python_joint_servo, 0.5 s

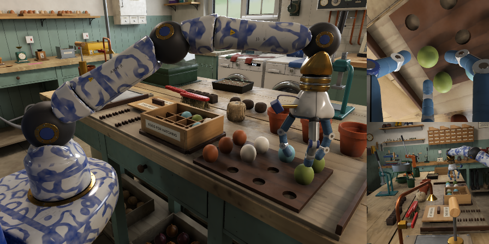R joints 43 55 -47 52 28 86 -91, 300 -539 91, -15 -3 -99, 96 22 -16, 58, tips 0 -37 146, 32 19 147, -32 19 147. Torso joints 483. Base. Camera -300 -538 386, 83 43 -36, 46 -89 -2
arm.servo_j([0.754, 0.959, -0.825, 0.905, 0.490, 1.492, -1.583])
arm.gripper.move(0.058)
arm.move_thumb(0.000, -0.037, 0.146)
arm.move_index(0.032, 0.019, 0.147)
arm.move_middle(-0.032, 0.019, 0.147)
torso.move(0.483)
base.move(0.000, 0.000, 0.000)

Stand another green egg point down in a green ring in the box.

arm.servo_j([0.743, 0.976, -0.815, 0.963, 0.491, 1.417, -1.589])
arm.gripper.move(0.041)
arm.move_thumb(0.000, -0.028, 0.147)
arm.move_index(0.024, 0.014, 0.147)
arm.move_middle(-0.024, 0.014, 0.147)
